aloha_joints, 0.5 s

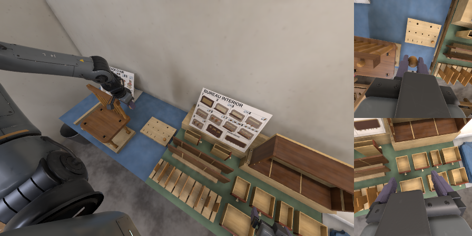R joints -18 1 3 140 -14 -86 -2, 410 -248 386, 60 -3 -80, 19 -97 17, 94. L joints 7 119 -38 116 -43 8 126, 331 572 424, 17 4 -98, 26 -97 0, 26. Torso joints 577. Base. Head 46 57. Camera 209 50 997, 38 39 -84, 72 -69 0
[0.127, 2.076, -0.671, 2.025, -0.746, 0.140, 2.194, 0.28, -0.314, 0.010, 0.049, 2.451, -0.246, -1.493, -0.035, 1.00, 0.577, 0.000, 0.000, 0.000, 0.804, 0.995]

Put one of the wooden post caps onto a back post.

[0.209, 2.196, -0.864, 1.763, -0.682, 0.438, 1.948, 0.00, -0.313, 0.011, 0.049, 2.452, -0.246, -1.496, -0.034, 1.00, 0.576, 0.000, 0.000, 0.000, 0.806, 0.995]
